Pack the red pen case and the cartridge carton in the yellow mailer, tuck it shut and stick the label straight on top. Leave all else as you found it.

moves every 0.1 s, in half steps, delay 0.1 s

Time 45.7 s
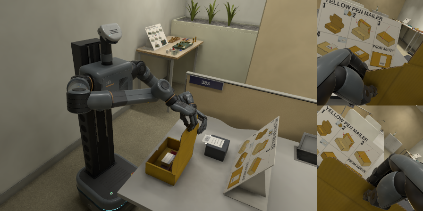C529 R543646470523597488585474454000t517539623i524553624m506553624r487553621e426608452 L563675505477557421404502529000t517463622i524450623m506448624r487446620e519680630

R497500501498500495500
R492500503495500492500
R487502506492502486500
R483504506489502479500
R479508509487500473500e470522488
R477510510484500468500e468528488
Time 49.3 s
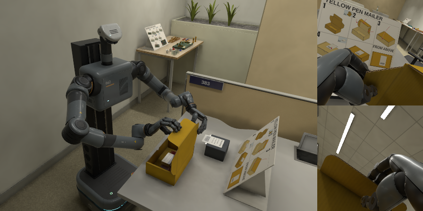C529 R530659477587517453515401492024t516529623i526569624m506569624r485569620e419644451 L563675505477557421404502529000t517463622i524450623m506448624r487446620e519680630

Ri500496500r500497500
Rm500497500r500497500
Ri500497499m500497499r500497500
Ri500497500m500497499
Rr500498500
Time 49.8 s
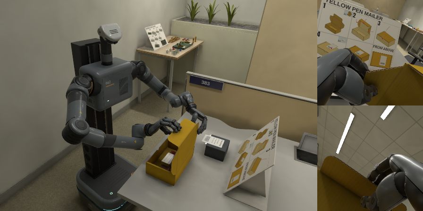C529 R530659477587517453515401492021t516529623i525566625m506566625r486566621e419644451 L563675505477557421404502529000t517463622i524450623m506448624r487446621e519680630

Rr500498500
Rm500498499
R498500499i500498499
R495498502e499492497
R487496506
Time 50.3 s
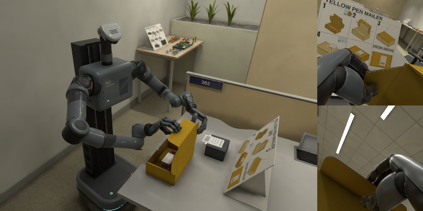C529 R530659477587517453515401492019t516529623i525565625m506565624r486565621e419643451 L563675505477557421404502529000t517463622i524450623m506448624r487446621e519680630

R477490510502500501500i500499500
R463486512504500501500t500496500i500503500m500502500r500504500
R452476503512498502500t500492500i501509500m500508500r499509500
R446468485523494507500i501509500m500509500
R445456464534492511500i501505500m500506500e409430486
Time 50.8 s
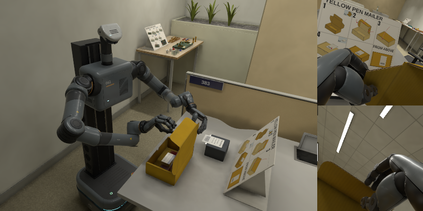C529 R521655479587522456517403486030t516524623i526570624m506569624r485571621e408638448 L563675505477557421404502529000t518462622i524449623m506448624r487447620e519680630

R448448446544490515500
R460442431550488515500
R475442422552488516500
R493456412551488518500
R509476405551488518500
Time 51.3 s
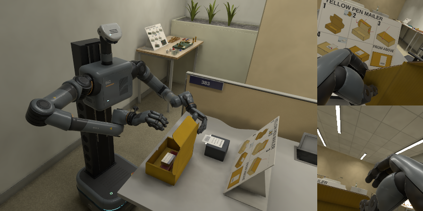C529 R511642462585549481533421449036t516521623i526573624m506573624r485574621e380615452 L563675505477557421404502529000t518462622i524449623m506448624r487447620e519680630

R520504403554490516500
R529532404554490516500 L500500500
R528560410552488516500
R525578419549490517500e528540483
R518590425547490516500e528552483
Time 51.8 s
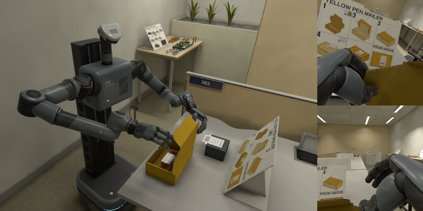C529 R516649439577562518550460423036t516521623i526573624m506573624r485574621e381616452 L563675505478557421404502528000t518462622i524449623m506448624r487447620e518680630

R513594434544490515500e536546484
R509590443538492513500
R507578455532494510500
R503556469521496508500
R501534481511498504500
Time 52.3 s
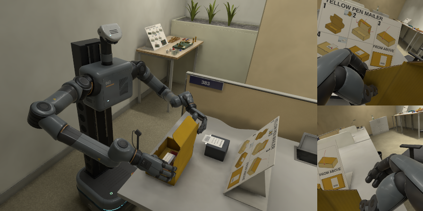C529 R518671424567558547560496420036t516521623i526573624m506573624r485574621e390625449 L563675505478557421404502528000t518462622i524449623m506448624r487447620e519680630

R499516491506500502500
hold
hold
R502502505499498502500
R505504510499494502500
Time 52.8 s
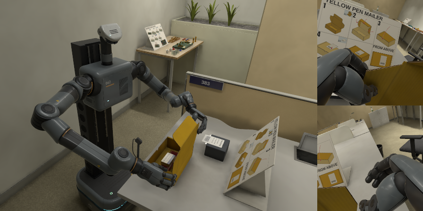C529 R518674423566557549560500420036t516521623i526573624m506573624r485574621e392625448 L563675505477557421404502528000t518462622i524449623m506448624r487447620e519680630

R508504518500492500500 Lt504476489i499514493m500509495
R511504526498490499500
R516502532498492499500
R517500532500494500500t501502500i500498500m500498500r500497500
R516500532t501508500i499492500m500492500r501492500
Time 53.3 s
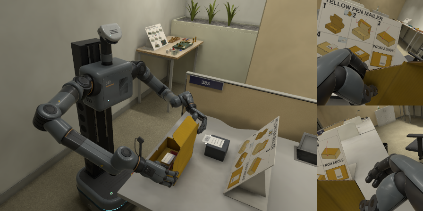C529 R522675430561558554566500425035t516521623i526572624m506573624r485573621e394626448 L563675505477557421404502528000t518462622i524449623m506448624r487447620e519680630

R513500527t500502500i500498500m500498500r500495500
R510500519t501508499i500496500m500499500r500496500
R506500511t500500501m500498500r500498500
Rt500502500i500496500m500496500r500496500
Rt499502500i500496500m500496500
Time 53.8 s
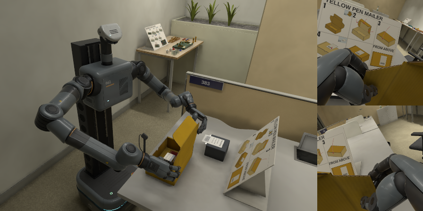C529 R524676435561558554566500425024t517527623i525566625m506568624r486566621e396626448 L563675505477557421404502528000t518462622i524449623m506448624r487447620e519680630

Rt500504500i500496500m500495500r500495500
Ri500495500m500496500r500495500
Rt500503500i500495500m500495500r500495500
Rt500504500i500495500m500495500r500495500
Rt500504500i500495500m500495500r500495500
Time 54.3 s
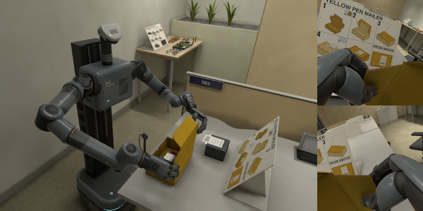C529 R524676435561558554566500425012t517532623i525559625m506561624r486559621e396626448 L563675505477557421404502528000t518462622i524449623m506448624r487447620e519680630

Rt500504500i500495500m500495500r500499500
Rt500504500i500495500m500495500
Ri500495500m500495500
R499500502t500504499i500498499m500499499r500499499
Rt501514495i499493497m500497498r500497499
